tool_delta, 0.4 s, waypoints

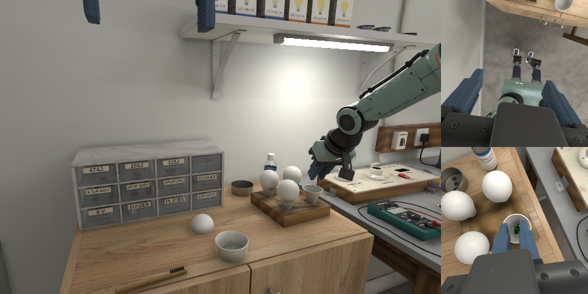R 277 252 702, -10 79 60, 99 0 17, 18. L -65 -61 272, 0 100 0, 93 0 36, 94. Camera 380, 0 25 97, 100 -1 0

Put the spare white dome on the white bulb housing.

R512425463507497490567 L500500500
